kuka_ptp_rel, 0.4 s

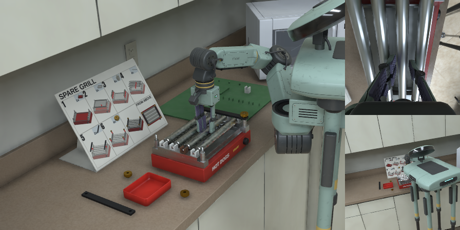R joints 75 110 -55 127 -52 103 -12, 521 -18 119, 0 0 -100, -96 26 0, 29. Torso joints 616. Base. Camera 32 1466 894, 35 -84 -42, -93 -35 -7

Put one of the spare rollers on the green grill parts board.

PTP_REL {A1 0.11, A2 -0.72, A3 -1.07, A4 1.18, A5 -1.06, A6 -0.85, A7 0.23}
